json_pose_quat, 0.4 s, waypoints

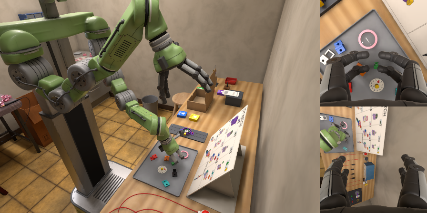R 694 -95 486, 41 11 -90, 90 8 42, 126, tips 18 -74 147, 18 74 147, -18 74 147, -18 -74 147. L 610 26 40, 21 29 -93, 80 -60 -1, 18, tips 18 17 131, 18 -17 130, -18 -17 131, -18 17 131. Base. Camera 866 -565 748, -41 74 -53, 89 46 -5
{"right": {"position": [0.694, -0.095, 0.486], "rotation": [0.119, 0.654, 0.724, 0.185], "gripper": 0.126, "thumb": [0.018, -0.074, 0.147], "index": [0.018, 0.074, 0.147], "middle": [-0.018, 0.074, 0.147], "ring": [-0.018, -0.074, 0.147]}, "left": {"position": [0.610, 0.026, 0.040], "rotation": [0.085, -0.880, -0.440, -0.161], "gripper": 0.018, "thumb": [0.018, 0.017, 0.131], "index": [0.018, -0.017, 0.130], "middle": [-0.018, -0.017, 0.131], "ring": [-0.018, 0.017, 0.131]}, "base": [0.000, 0.000, 0.000]}

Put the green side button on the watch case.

{"right": {"position": [0.694, -0.094, 0.486]}, "left": {"position": [0.612, 0.015, 0.033], "rotation": [0.083, -0.885, -0.424, -0.172], "thumb": [0.018, 0.018, 0.130], "middle": [-0.018, -0.017, 0.130]}}
